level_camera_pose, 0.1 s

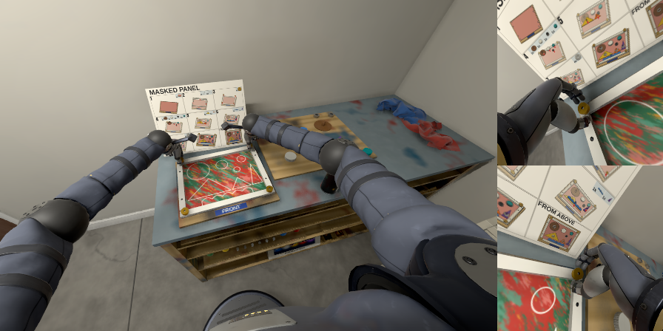R 5 580 635, 1 100 0, 4 0 100, 34, tips 15 22 124, 24 71 125, 6 71 125, -10 40 63, -22 40 57. L -302 580 542, 0 100 0, 30 0 -95, 35, tips 15 -22 125, 23 -72 126, 6 -72 126, -10 -40 63, -22 -40 57. Base. Head -17 49. Camera 1499, 0 75 66, 100 0 0
R501645409501600500504500600034t500500500i500500500m500500500r500500500l500500500 L425645386500600500530500405035t500500500i500500500m500500500r500500500l500500500 B500500500 E500500

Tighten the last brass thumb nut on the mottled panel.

R502645409500600499468501595032t500502500i500497500m500498500r500500502l500500501 L425645386500600500563500422033t500497500i500503500m501503500r500500502l501501502 E499500
